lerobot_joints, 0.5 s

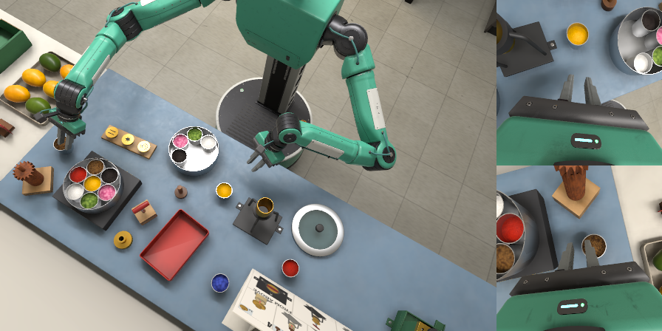R joints 68 40 -54 66 -129 73 21, 834 -419 78, 52 -8 -85, -7 -100 5, 22. L joints 54 46 -49 123 -120 89 34, 563 171 101, 42 -26 -87, -48 -88 3, 22. Torso joints 557. Base. Camera 1011 307 1194, -37 -12 -92, -50 86 9
{"right_j1.pos": 68.2, "right_j2.pos": 40.0, "right_j3.pos": -53.9, "right_j4.pos": 65.5, "right_j5.pos": -128.9, "right_j6.pos": 72.9, "right_j7.pos": 21.3, "right_grip.pos": 20, "left_j1.pos": 54.3, "left_j2.pos": 46.0, "left_j3.pos": -48.9, "left_j4.pos": 123.3, "left_j5.pos": -120.3, "left_j6.pos": 88.6, "left_j7.pos": 34.1, "left_grip.pos": 20, "t1.pos": 557.0, "forward.pos": 0.0, "left.pos": 0.0, "turn_left.pos": 0.0}

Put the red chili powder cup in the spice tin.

{"right_j1.pos": 68.2, "right_j2.pos": 39.9, "right_j3.pos": -53.9, "right_j4.pos": 65.4, "right_j5.pos": -128.9, "right_j6.pos": 72.8, "right_j7.pos": 21.2, "right_grip.pos": 20, "left_j1.pos": 48.6, "left_j2.pos": 61.7, "left_j3.pos": -42.0, "left_j4.pos": 120.4, "left_j5.pos": -112.5, "left_j6.pos": 79.4, "left_j7.pos": 21.2, "left_grip.pos": 20, "t1.pos": 557.0, "forward.pos": 0.2, "left.pos": 0.1, "turn_left.pos": 0.0}
